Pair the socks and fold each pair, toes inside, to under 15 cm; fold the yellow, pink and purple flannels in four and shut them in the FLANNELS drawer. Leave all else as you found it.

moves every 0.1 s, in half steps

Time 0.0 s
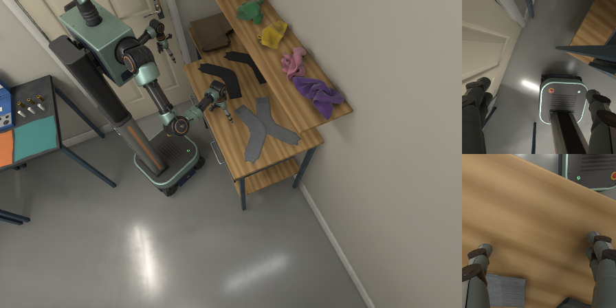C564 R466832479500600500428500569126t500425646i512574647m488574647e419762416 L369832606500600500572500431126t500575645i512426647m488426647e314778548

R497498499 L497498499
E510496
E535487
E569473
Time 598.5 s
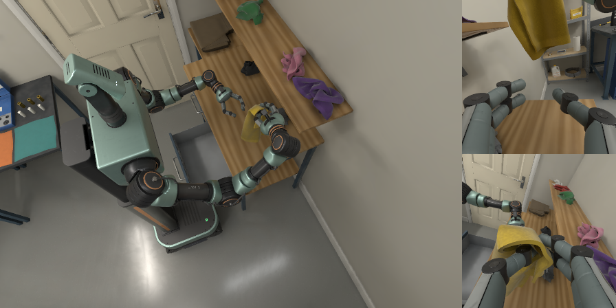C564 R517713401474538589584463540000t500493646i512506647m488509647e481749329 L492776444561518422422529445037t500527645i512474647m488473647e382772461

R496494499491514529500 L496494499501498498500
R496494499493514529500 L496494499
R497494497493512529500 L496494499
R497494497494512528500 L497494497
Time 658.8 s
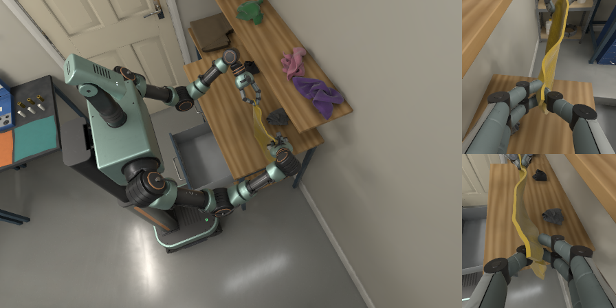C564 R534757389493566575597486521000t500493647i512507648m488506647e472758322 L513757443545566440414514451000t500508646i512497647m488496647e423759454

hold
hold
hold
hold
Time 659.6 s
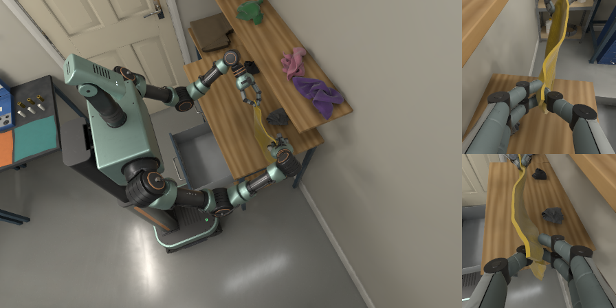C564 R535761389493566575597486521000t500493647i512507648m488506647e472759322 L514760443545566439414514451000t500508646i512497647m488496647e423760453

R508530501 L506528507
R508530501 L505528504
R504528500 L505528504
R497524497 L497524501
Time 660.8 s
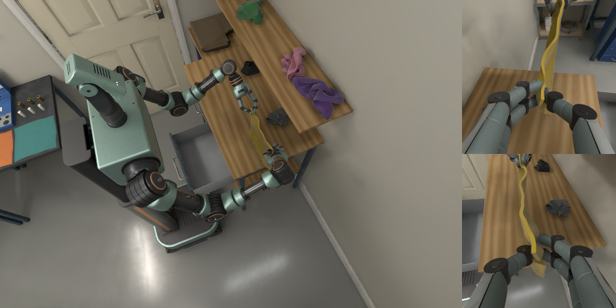C564 R530775387494566575597486520000t500493647i512507648m488506647e465765318 L509774442545566440414514451000t500508646i512497647m488496647e415766451

R474508490 L474508490
R474510490 L474510490
R474510490 L474510490
R474508490 L474508490
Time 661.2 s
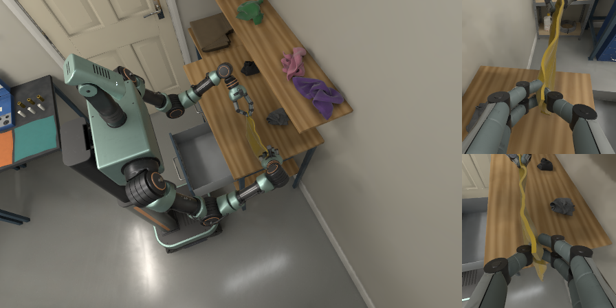C564 R525777385494566575597486521000t500493647i512507648m488506647e460768316 L504776440545566440414514451000t500508646i512497647m488496647e410769450

R474506490 L474506490
R472504489 L472506489
R472504489 L472504489
R472506489 L472504489
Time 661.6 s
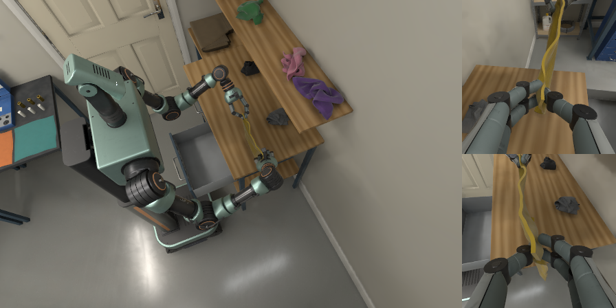C564 R520778383494566575597486520000t500493647i512507648m488506647e456770312 L499778438545566440414514451000t500508646i512497647m488496647e405771449

R474504490 L476504491
R483502494 L483504494
hold
hold
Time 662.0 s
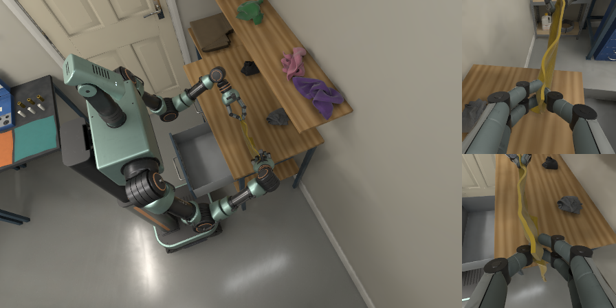C564 R517779382494566575597486521000t500493647i512507648m488506647e453771310 L496778437545566440414514451000t500508646i512497647m488496647e402773448

hold
hold
hold
hold
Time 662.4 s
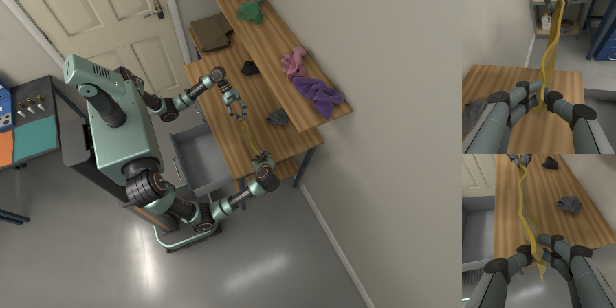C564 R517779382493566575597486521000t500493647i512507648m488506647e453771310 L496778437545566440414514451000t500508646i512497647m488496647e402773448

hold
hold
hold
hold
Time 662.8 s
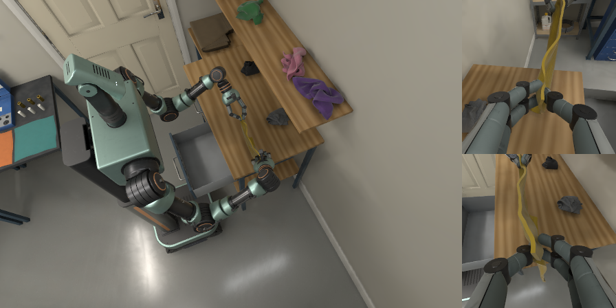C564 R517779382493566575597486521000t500493647i512507648m488506647e453771310 L496779437545566440414514451000t500508646i512497647m488496647e402773448

hold
hold
hold
hold
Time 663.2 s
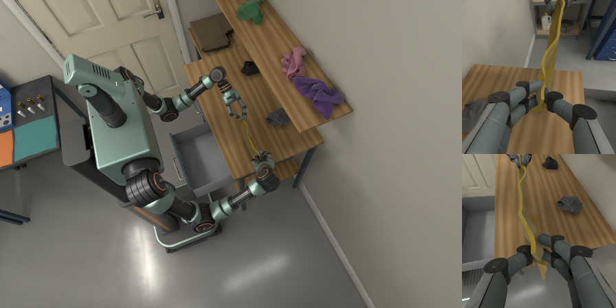C564 R517779382493566575597486521000t500493647i512507648m488506647e453771310 L496778437545566440414514451000t500508646i512497647m488496647e402773448

R493498508 L493496508
R487498517 L487494517
R485498522 L485494522
R485498522 L485494522
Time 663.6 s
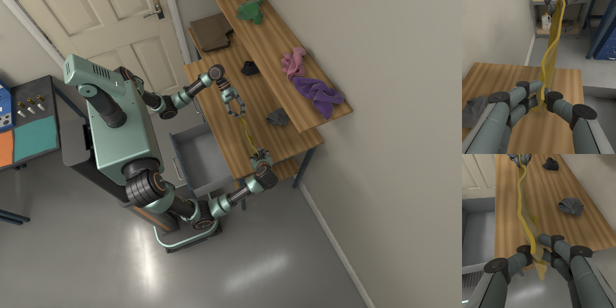C564 R515779385494566575597486521000t500493647i512507648m488506647e452772313 L494778440545566440414514451000t500508646i512497647m488496647e400772451

R486498520 L486492520
R486498520 L486492520
R487498518 L487492518
R487498518 L488494519
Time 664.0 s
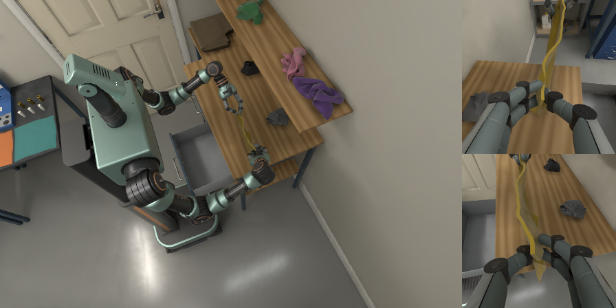C564 R513779390493566575597486521000t500493647i512507648m488506647e449773318 L492777445545566440414514451000t500508646i512497647m488496647e397771457

R491498512 L491496512
hold
hold
hold
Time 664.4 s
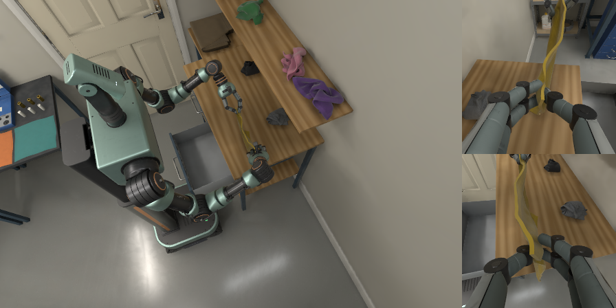C564 R512779391493566575597486521000t500493647i512507648m488506647e448773320 L491776446545566439414514451000t500508646i512497647m488496647e396771459

hold
hold
hold
R496506494 L496506494
R494516487 L493514489
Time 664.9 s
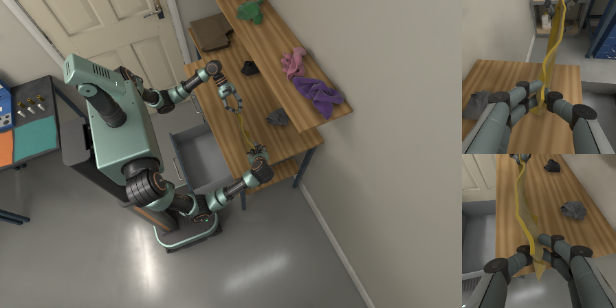C564 R512780391493566575597486521000t500493647i512507648m488506647e448773320 L491777446545566440414514451000t500508646i512497647m488496647e396771458

R493520485 L492518486
R493520485 L493516485
R492518486 L493518485
R492520486 L492518486
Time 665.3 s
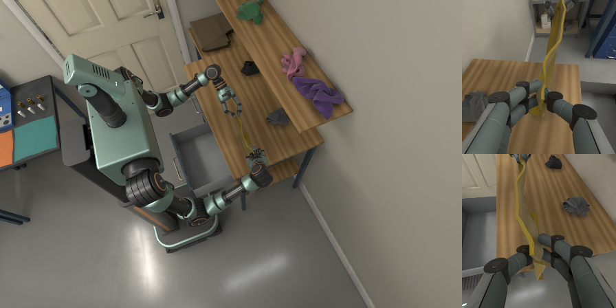C564 R511784388493566575597486521000t500493647i512507648m488506647e446774316 L490781443545566440414514451000t500508646i512497647m488496647e394773455

R488522487 L488522487
R484522485 L484524485
R482520487 L483524487
R482520487 L483526487
